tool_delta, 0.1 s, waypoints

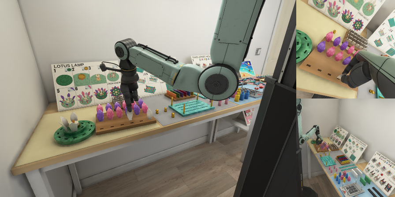R -93 270 584, 12 92 -37, -14 38 91, 0, tips 19 48 148, 22 66 150, 8 53 81, -14 49 72. Base. Camera 357, -1 36 93, 100 2 0

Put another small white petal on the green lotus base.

R529500487504504511501t502508497i501491497m500500497r500501497 B501500500
